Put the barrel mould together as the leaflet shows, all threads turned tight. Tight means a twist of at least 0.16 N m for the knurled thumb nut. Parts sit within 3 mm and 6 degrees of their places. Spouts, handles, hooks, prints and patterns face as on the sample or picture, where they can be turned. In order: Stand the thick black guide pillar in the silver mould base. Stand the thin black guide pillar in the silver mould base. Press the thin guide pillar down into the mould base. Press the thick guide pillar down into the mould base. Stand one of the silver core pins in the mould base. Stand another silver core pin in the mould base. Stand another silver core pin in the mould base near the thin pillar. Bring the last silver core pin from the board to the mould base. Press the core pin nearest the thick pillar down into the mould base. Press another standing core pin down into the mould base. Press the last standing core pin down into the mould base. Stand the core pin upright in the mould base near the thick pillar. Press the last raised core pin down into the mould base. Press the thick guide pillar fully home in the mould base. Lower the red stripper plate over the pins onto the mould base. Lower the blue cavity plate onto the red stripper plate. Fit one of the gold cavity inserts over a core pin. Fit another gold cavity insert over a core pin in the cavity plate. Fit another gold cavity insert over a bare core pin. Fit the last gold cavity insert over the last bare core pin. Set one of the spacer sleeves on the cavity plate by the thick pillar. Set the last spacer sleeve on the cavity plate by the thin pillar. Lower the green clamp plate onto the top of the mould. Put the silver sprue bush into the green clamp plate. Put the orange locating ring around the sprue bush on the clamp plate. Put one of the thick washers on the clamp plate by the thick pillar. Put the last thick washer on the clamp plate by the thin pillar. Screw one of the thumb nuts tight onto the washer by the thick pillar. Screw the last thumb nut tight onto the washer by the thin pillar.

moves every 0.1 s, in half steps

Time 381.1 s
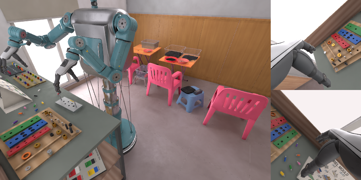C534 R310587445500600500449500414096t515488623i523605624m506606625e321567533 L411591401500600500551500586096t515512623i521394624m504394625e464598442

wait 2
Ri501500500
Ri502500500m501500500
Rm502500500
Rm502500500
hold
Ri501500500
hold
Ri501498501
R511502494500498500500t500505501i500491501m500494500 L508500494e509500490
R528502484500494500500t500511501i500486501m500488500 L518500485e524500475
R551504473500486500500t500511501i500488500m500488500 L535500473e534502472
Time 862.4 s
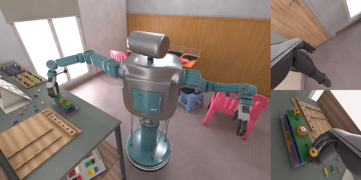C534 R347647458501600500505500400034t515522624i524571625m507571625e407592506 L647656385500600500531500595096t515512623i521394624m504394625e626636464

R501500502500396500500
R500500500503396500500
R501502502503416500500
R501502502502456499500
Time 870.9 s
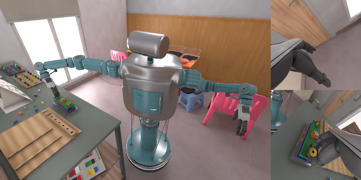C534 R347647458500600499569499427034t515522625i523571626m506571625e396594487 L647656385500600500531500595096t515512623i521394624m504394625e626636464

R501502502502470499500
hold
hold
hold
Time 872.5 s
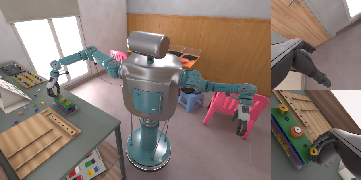C534 R347647459501600501459501409022t514528624i524565625m507565624e414586512 L647656385500600500531500595096t515512623i521394624m504394625e626636464

R500500497500590503500t503519494i498490497m499492497
R499500498500574500500t503516495i498492498m499494498
R499500498498558501500t503514496i499494498m500495498
R499500498498550501500t503512497m500496499
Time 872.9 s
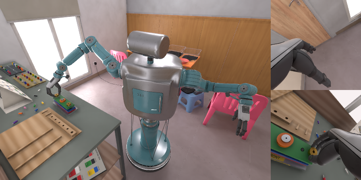C534 R347647459500600501420501440022t514528624i524565625m506565624e418567510 L647656385500600500531500595096t515512623i521394624m504394625e626636464

R499498498500546500500t502510498i499495499m500497500e489412431
R500500497500534500500t502509498i499495499m500498499e488440442
R500500497t502508498i499496499m500498499
hold
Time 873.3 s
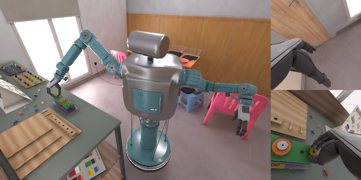C534 R347647459500600501410501456023t514527624i524565625m506565625e417554499 L647656385500600500531500595096t515512623i521394624m504394625e626636464

Rt503509498m500497499
R499500498499502498500t503513497i499494499m500495499
R499500498500510500500t504520494i498491497m500492497
R499500498500522500500t504521494i498490497e494472461
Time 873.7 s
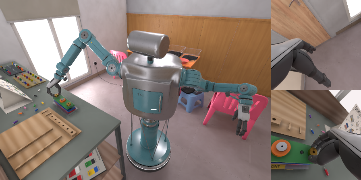C534 R347647459500600501408501461022t515528624i524565625m506565625e416553497 L647656385500600500531500595096t515512623i521394624m504394625e626636464

R500502497499536498500t503522494i498489497m500492497e497492487
R500502497499550498500
R499500498500558500500
R497500497501560502500i499489497
